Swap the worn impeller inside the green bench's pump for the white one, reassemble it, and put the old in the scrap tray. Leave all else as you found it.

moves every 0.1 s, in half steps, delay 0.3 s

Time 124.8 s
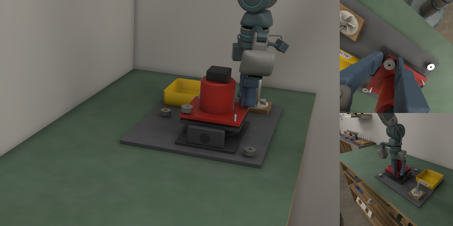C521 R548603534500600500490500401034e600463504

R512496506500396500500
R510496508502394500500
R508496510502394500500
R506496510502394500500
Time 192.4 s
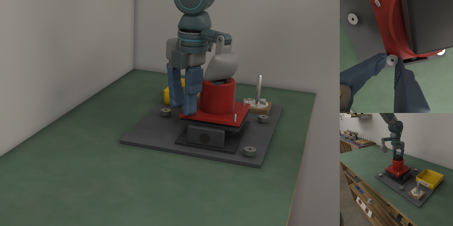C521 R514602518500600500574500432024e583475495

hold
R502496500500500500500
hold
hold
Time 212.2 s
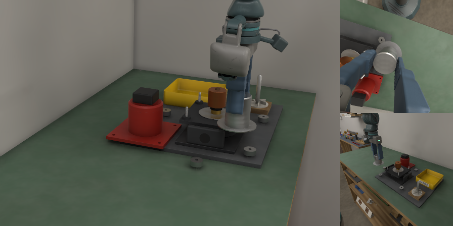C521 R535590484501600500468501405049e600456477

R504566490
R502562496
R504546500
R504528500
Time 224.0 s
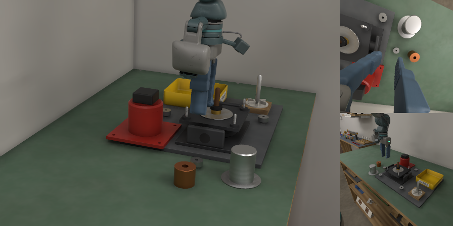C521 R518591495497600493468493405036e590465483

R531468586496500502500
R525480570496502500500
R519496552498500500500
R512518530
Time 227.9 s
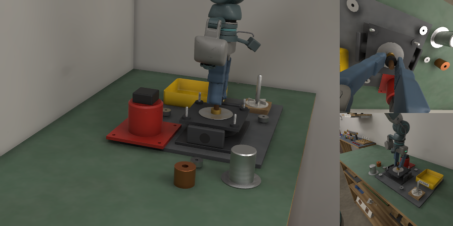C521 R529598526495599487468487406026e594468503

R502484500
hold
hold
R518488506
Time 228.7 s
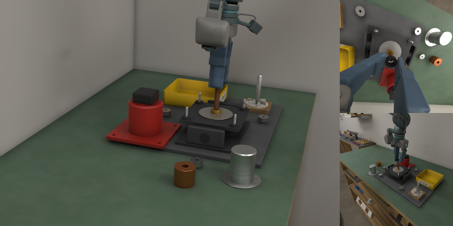C521 R530589527496599487468487406026e598464501

R556522527
R534554517
R514568506
R504564500
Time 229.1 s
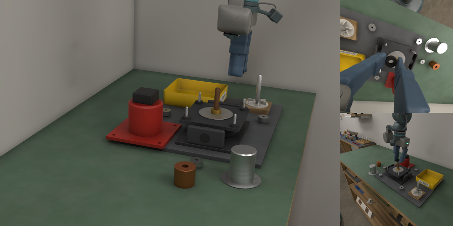C521 R542584533495599487468486406026e606458502

R502548498
R502534498
R502526498
R502522498
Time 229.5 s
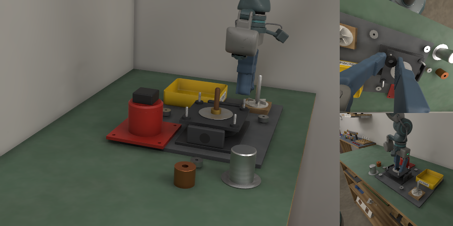C521 R546597535496599487468486406026e603463507

R502520500
R502512500
hold
hold
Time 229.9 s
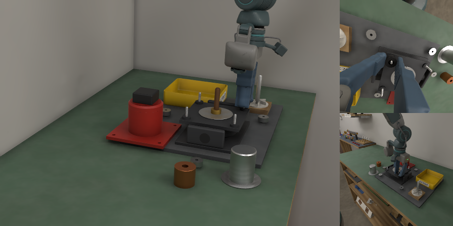C521 R546604535496599487468487406026e599466509

R502498498500500500510
R502498498500500500507
hold
hold
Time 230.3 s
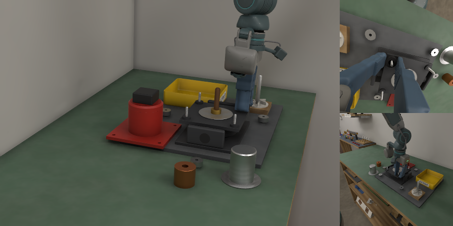C521 R546606535496599487468487406026e599467510

R500496498
R500492496
R500492494
hold
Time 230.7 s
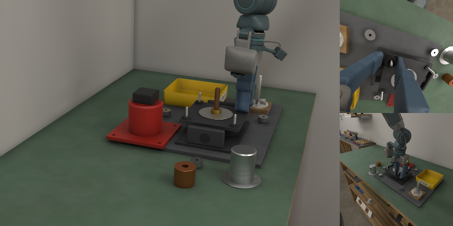C521 R546606535496599487468487406034e599467510

hold
hold
R502482500
R502468500
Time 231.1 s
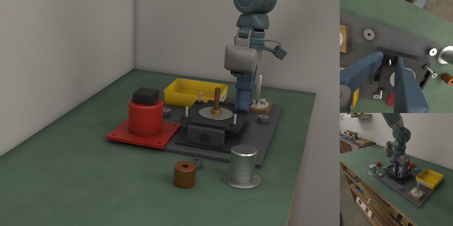C521 R546605534496599487468487406034e599467509

R502456500
R502450498
R496438496
R488434492
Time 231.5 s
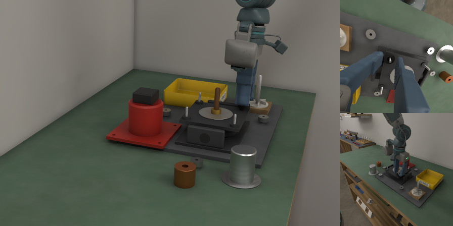C521 R546601534496599487468487406034e600465508

R472444484
R454464475
R442486471502498498500
R440502469
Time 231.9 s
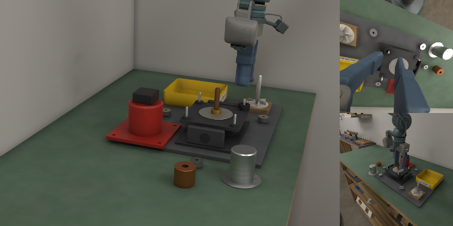C521 R544588533495599488468487406034e605460504

R452506473
R468504482
R486498492
hold
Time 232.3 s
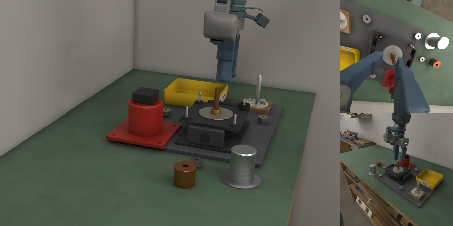C521 R532587528497599488468488406034e601462501

R502498500
hold
hold
hold
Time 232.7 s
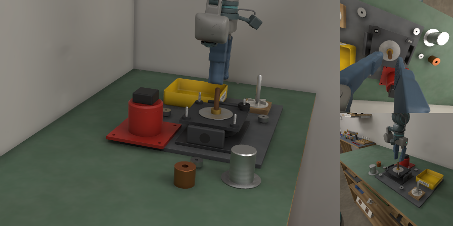C521 R529587526497599488468488406034e598463500

R504512500
R504530500
R502546500
R502552500
R504552498
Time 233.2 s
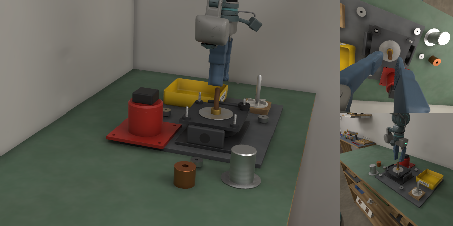C521 R529589526496599488468488406034e597464500

R502544500
R502534500
R502524500
R502516502
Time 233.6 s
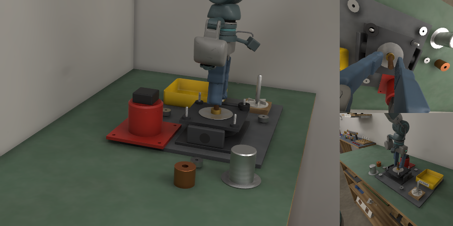C521 R529600526497599488468488406034e593469503

R504510504
R504504504
hold
hold
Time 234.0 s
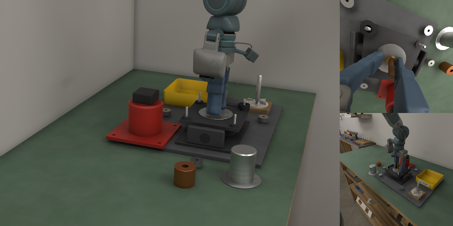C521 R529606526496599488468488406033e590472504

R502502500500500500467
hold
hold
hold
hold
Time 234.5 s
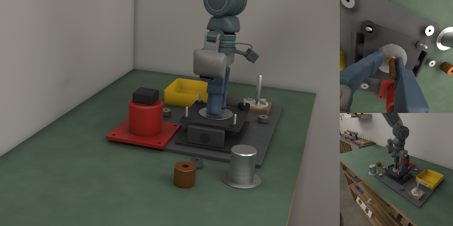C521 R529606527496599489468488406032e590472504

hold
hold
hold
R502492498
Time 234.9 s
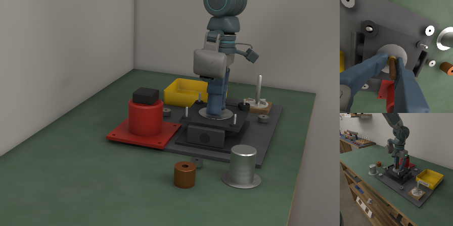C521 R529606527496599488469488406023e590472505

R504482498
R504468498
R504460500
R502454500
R502454500
R502452500
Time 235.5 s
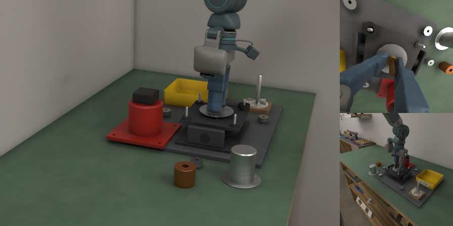C521 R529603527496599489468488406023e591471504

R502456500
R502462500
R502472500
R502482500
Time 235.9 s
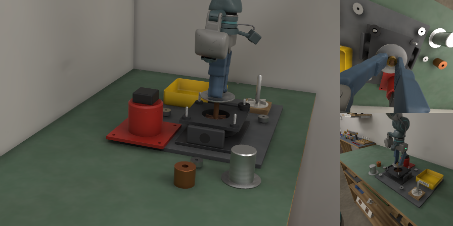C521 R529594527496599489468488406023e595466502

hold
hold
hold
hold
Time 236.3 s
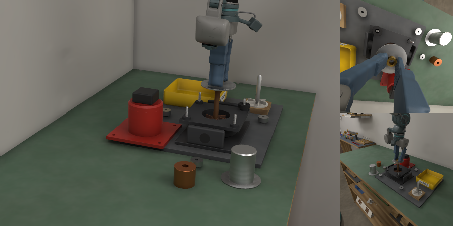C521 R529588527496599489468488406023e598464501

R502482496
R502466492
R502470476
R501488456
R497506436
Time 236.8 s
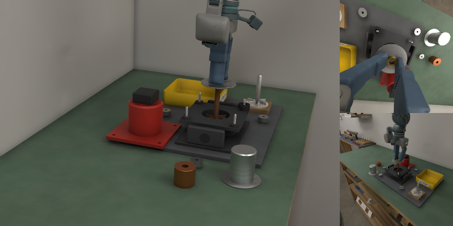C521 R529586526496599489468488406023e598463500

R495516420
R495522406
R496524400
R496524400
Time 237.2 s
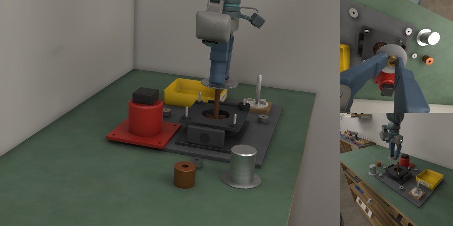C521 R528585516497599489468488406023e599461496

R498524400
R498524400
R498526398
R496524398
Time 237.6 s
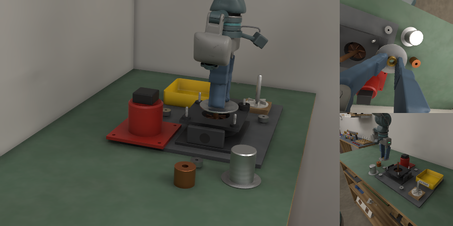C521 R526591495497599489468489406023e596461487

R498524400
R498524402
R497524404
R497524418
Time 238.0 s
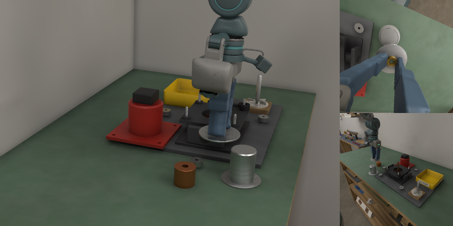C521 R525597473497599489468489406023e592462476

R497526436
R499540458
R500552476
R502562492
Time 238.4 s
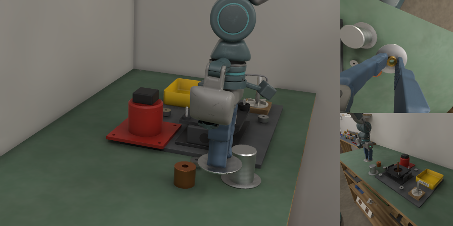C521 R524603454497599489468489406023e589466466

R502560498
R502544502
R502526502
R504510500
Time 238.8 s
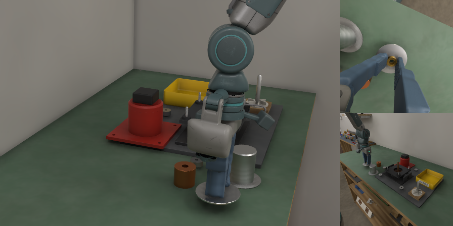C521 R523616449497599489468488406023e582473462

hold
R504500500500500500500
hold
hold
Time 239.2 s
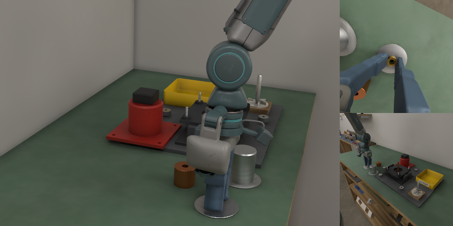C521 R523621449496599489468488406023e578477462

R504498500
R504498500500500500510
R504498500500500500505
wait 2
R502496502
R500494498
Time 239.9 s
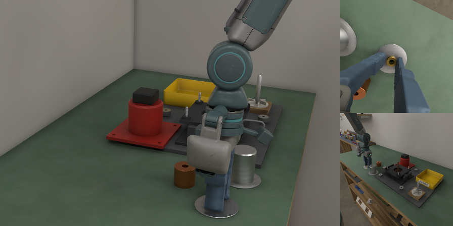C521 R523621449496599489468488406028e579477462

R500492496
R502492496
hold
hold
hold
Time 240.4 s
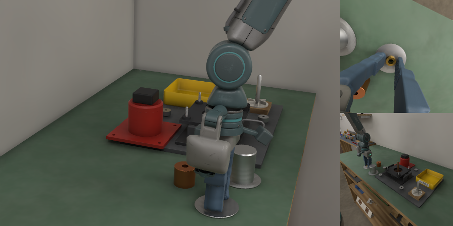C521 R523620449496599489468488406028e579477462

R502480500
R502458502
R502436506
R504424516500500500496
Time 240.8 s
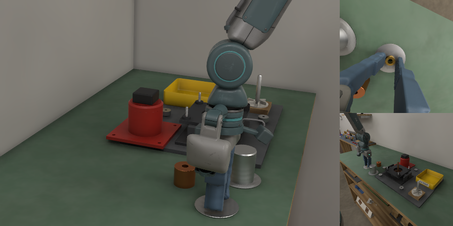C521 R523620448496599489468488406028e579476462

R505426536502500500500
R507440558
R507456578504500498500
R509468590
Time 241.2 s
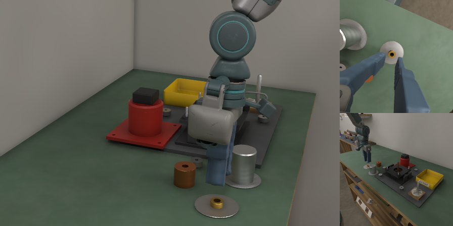C521 R523606451496599489468488406027e585469463

R509474596504500498500
R510476602506500498500
R510474602506500498500
R510474602506500498500
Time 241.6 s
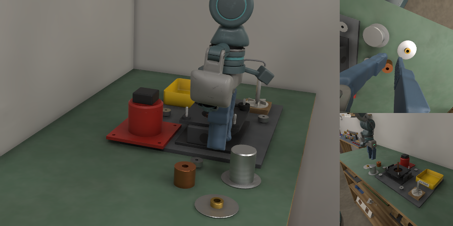C521 R525598468497599491468490406024e591463471

R508474602
R508474602506500498500
R508474602506500498500
R510474600506500498500
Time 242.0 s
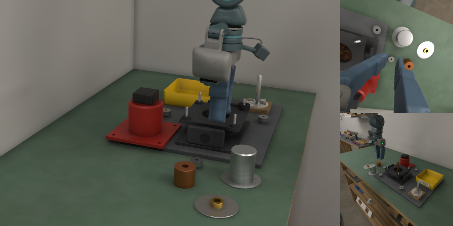C521 R526593490498600494468493405024e594461480

R510474600506500498500
R509476594
R507480578504500500500
R507488556504500500500
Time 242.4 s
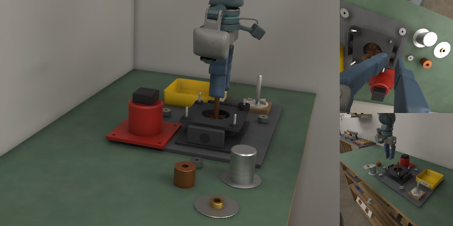C521 R528588511499600497468497405024e597461489

R506502532
R502514516
R502512506
R502502502502500500500
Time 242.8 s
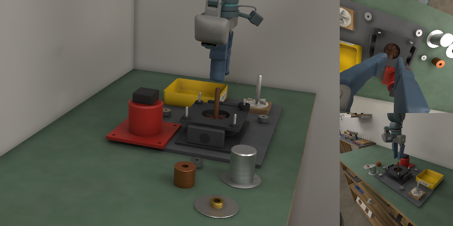C521 R529585526500600499468499405024e599461496

hold
hold
R502516498
R502534500
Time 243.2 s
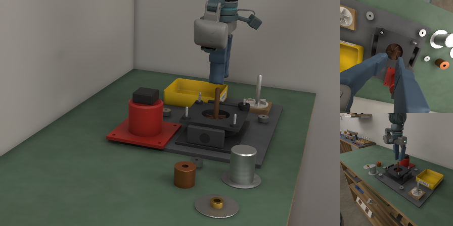C521 R529587528500600500468500405024e597463497

R504548500
R502548500
R504540498
R502528500
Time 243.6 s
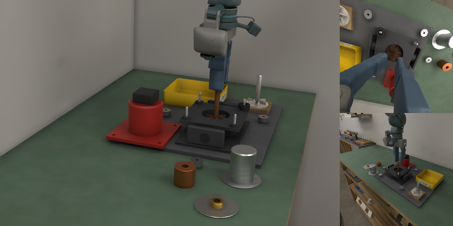C521 R529592528500600500468500405024e596464498

R504514502
R504502504
R504496504
hold
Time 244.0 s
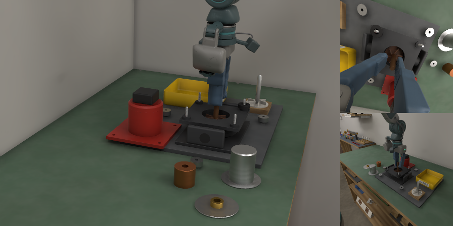C521 R529600528500600500468500405024e592468500

hold
R502498500500502500476
hold
hold
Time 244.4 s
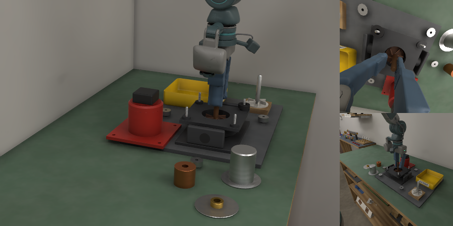C521 R529601528500600500468500405024e592469500

hold
hold
hold
R502496498
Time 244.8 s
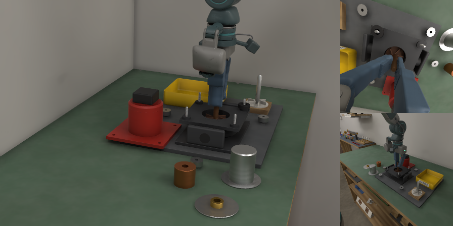C521 R529601529500600500467500405011e592469500

R502490498
R504480500
R504470500
R502464500
R502466500
R502474500
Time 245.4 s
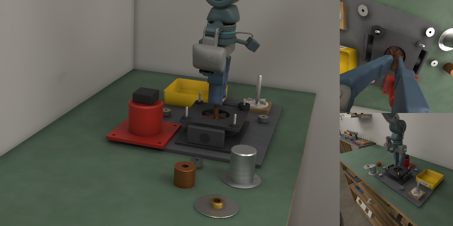C521 R529599528500600500467500405010e592468500

R502484500
hold
hold
hold
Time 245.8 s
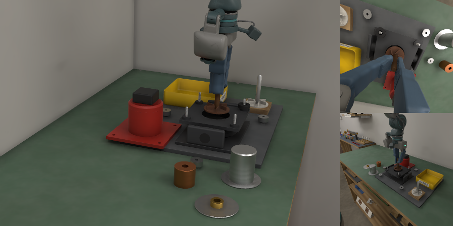C521 R530593528500600500467500405010e595465499

R504486504500496500500
R508474510500492500500
R516474526498484502500
R521482542494474502500
R531486562492462500500
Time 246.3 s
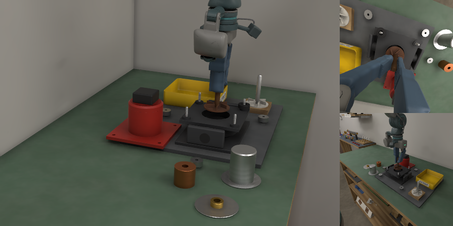C521 R530592529500600500468500405010e596465499

R537484577490454500500
R543482585490448500500
R547480591490444500500
R547480591490442498500
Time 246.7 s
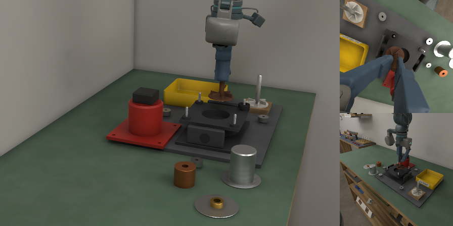C521 R534587537500600496487496401010e599464503

R547482591490442496500
R547482591490442494500
R547480591492442494500
R547480593492442494500
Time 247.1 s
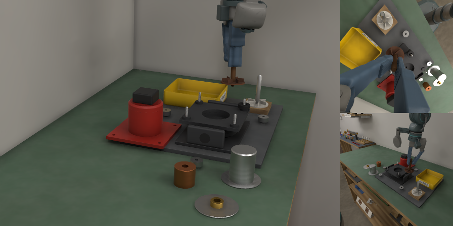C521 R543584556503599488527488404010e603466514

R547480591494442492500
R547482591494444492500
R545484587496446490500
R541500579496450490500
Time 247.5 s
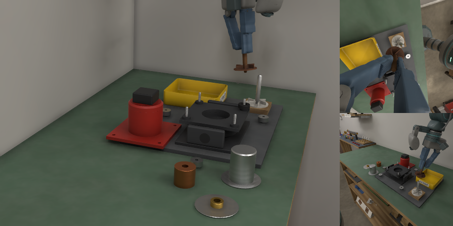C521 R553580576513598484563479426010e604474526

R533518567498458492500
R521548542500472496500
R512570520502486498500
R504588504502494498500
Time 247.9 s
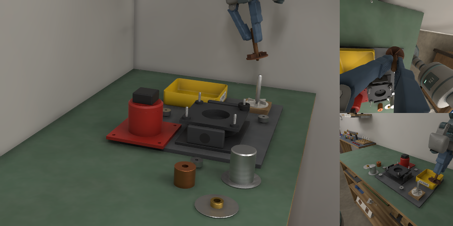C521 R562578595525596486586471457010e603483535

R500592498
R500580496
R500562498
R502540498
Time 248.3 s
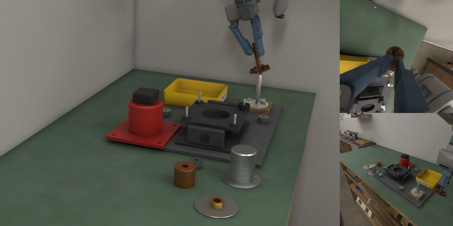C521 R565592602529595490590469469010e601492540

R500524498
R500510496
hold
hold
